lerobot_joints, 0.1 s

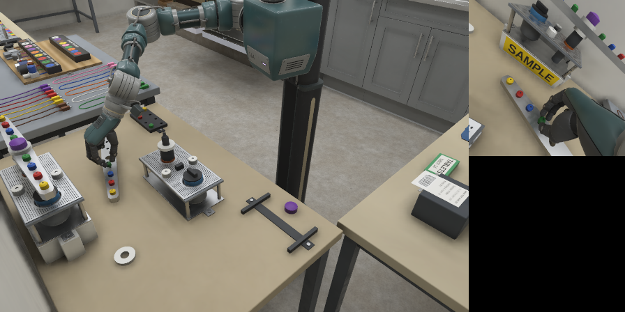R joints 88 19 -102 85 55 -58 67, 631 56 843, -1 -1 -100, 98 22 -1, 9, tips 15 36 125, 24 61 125, 6 59 125, -10 40 66, -22 39 59. Torso joints 631. Base. Camera 666 937 1458, -36 -71 -60, -89 46 -1
{"j1.pos": 87.7, "j2.pos": 18.8, "j3.pos": -102.3, "j4.pos": 84.6, "j5.pos": 54.8, "j6.pos": -58.4, "j7.pos": 66.9, "grip.pos": 10, "thumb_x.pos": 15.1, "thumb_y.pos": 35.5, "thumb_z.pos": 124.5, "index_x.pos": 23.8, "index_y.pos": 60.5, "index_z.pos": 124.9, "middle_x.pos": 6.5, "middle_y.pos": 59.1, "middle_z.pos": 125.1, "ring_x.pos": -9.8, "ring_y.pos": 40.1, "ring_z.pos": 65.7, "little_x.pos": -21.8, "little_y.pos": 39.0, "little_z.pos": 59.4, "t1.pos": 630.8, "forward.pos": 0.0, "left.pos": 0.0, "turn_left.pos": 0.0}

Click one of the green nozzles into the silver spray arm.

{"j1.pos": 87.7, "j2.pos": 18.8, "j3.pos": -102.3, "j4.pos": 84.7, "j5.pos": 54.8, "j6.pos": -58.3, "j7.pos": 66.9, "grip.pos": 8, "thumb_x.pos": 15.1, "thumb_y.pos": 33.5, "thumb_z.pos": 124.5, "index_x.pos": 23.8, "index_y.pos": 56.5, "index_z.pos": 124.9, "middle_x.pos": 6.5, "middle_y.pos": 54.1, "middle_z.pos": 125.1, "ring_x.pos": -9.9, "ring_y.pos": 40.7, "ring_z.pos": 64.9, "little_x.pos": -21.5, "little_y.pos": 39.0, "little_z.pos": 59.4, "t1.pos": 630.8, "forward.pos": 0.0, "left.pos": 0.0, "turn_left.pos": 0.0}
